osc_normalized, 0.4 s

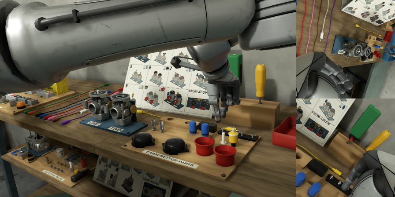R 650 -329 915, 0 0 -100, 100 -1 0, 8, tips 16 33 134, 17 68 135, 7 47 80, -11 43 71. L 576 360 1089, -58 -80 18, -27 39 88, 22, tips 15 -31 134, 25 -69 136, 6 -70 135, -11 -70 131. Base. Camera -33 -636 1204, 74 60 -30, 61 -79 -8

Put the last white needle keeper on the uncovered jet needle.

[-0.001, -0.042, -0.005, 0.000, 0.000, 0.000, 0.84, 0.000, 0.000, 0.000, 0.000, 0.000, 0.000, 0.000, 0.000, 0.000, 0.000, 0.000, 0.000, 0.000, 0.000, 0.000, 0.000, 0.000, 0.000, 0.58, 0.000, 0.000, 0.000, 0.000, 0.000, 0.000, 0.000, 0.000, 0.000, 0.000, 0.000, 0.000, 0.000, 0.000, 0.000]
